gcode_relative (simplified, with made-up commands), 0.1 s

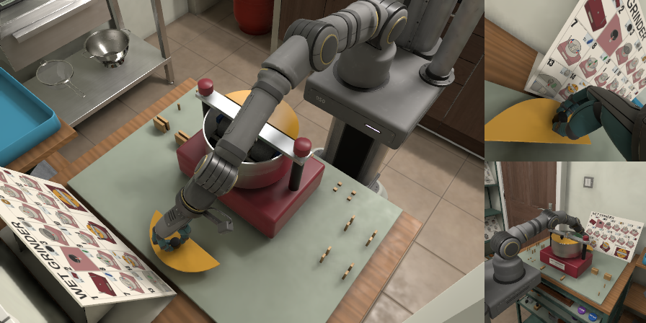R 707 -55 65, -1 0 -100, 87 -50 0, 14, tips 12 25 104, 20 51 106, 6 52 105. Base. Camera 879 273 828, -45 -38 -81, -65 76 0

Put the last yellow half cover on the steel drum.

G91 G1 X0.2 Y0.1 Z0.4 A0.0 B0.0 C0.0 S0.0
M100 (index) 0.8 0.1 -1.0
